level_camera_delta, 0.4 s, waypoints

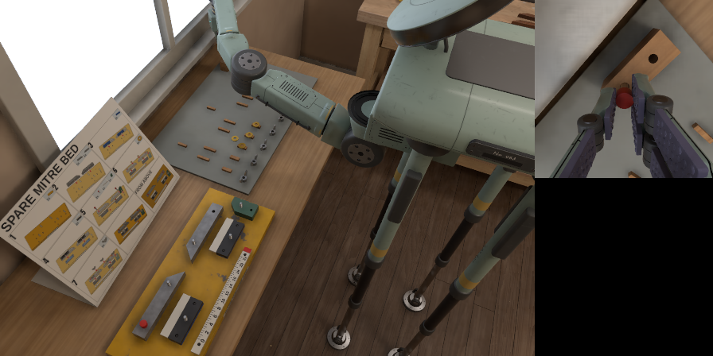R -140 921 1283, 0 100 0, 95 0 32, 13. Base. Camera 1007, 1 79 61, 100 -1 0

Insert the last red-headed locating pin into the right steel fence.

R500439452500500500487
